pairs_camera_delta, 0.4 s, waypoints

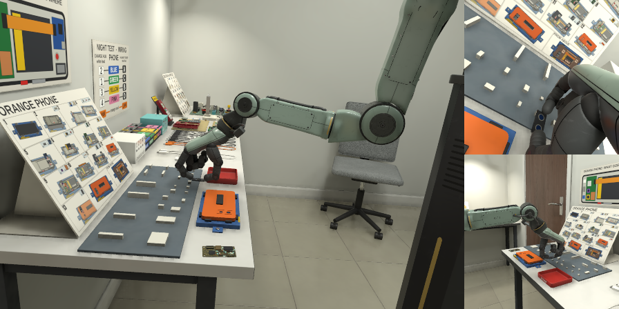R -99 76 961, -8 96 28, -99 -10 7, 17, tips 23 31 129, 23 81 131, 8 54 76, -14 51 68. Base. Camera 376, 8 -96 -27

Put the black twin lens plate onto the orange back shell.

position x=+59 y=+38 z=-116 rotation rx=-0.3 ry=-0.1 rz=-0.3 grip=-15 thumb thumb_x=+0 thumb_y=+4 thumb_z=-1 index index_x=+1 index_y=-5 index_z=-2 middle middle_x=+0 middle_y=+0 middle_z=+0 ring ring_x=+0 ring_y=-1 ring_z=+0 | base forward=+0 left=+0 turn_left=+0.0
